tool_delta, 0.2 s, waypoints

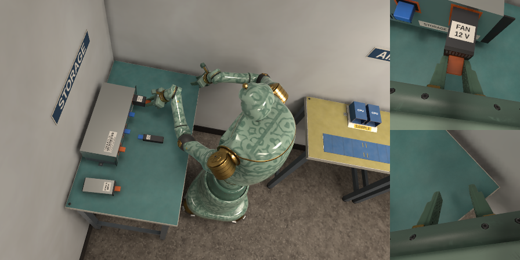R 207 1586 1149, -50 79 37, 59 -1 81, 48. L -73 1555 948, -68 72 10, 14 0 99, 25. Base. Camera 1654, 11 89 45, 99 -13 0

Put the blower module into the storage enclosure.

R500500500 L526500526500500500475 B500500500
